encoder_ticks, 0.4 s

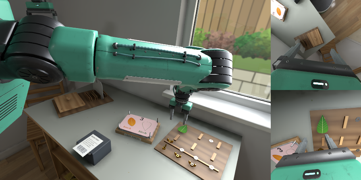R joints 39 81 -70 76 -89 59 28, 440 -698 83, 0 1 -100, -57 -82 -1, 64. L joints 113 16 -93 80 112 -97 65, 606 19 541, 0 0 -100, 0 100 0, 110. Torso joints 822. Base. Camera -252 -444 614, 90 -1 -45, -1 -100 1
2492,2975,1253,2917,1037,2718,2362,64,3339,2235,991,2960,3317,940,2784,110,822,0,0,2048

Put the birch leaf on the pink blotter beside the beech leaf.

2522,2957,1197,2830,1087,2693,2348,64,3340,2236,991,2961,3318,939,2784,110,821,0,0,2048
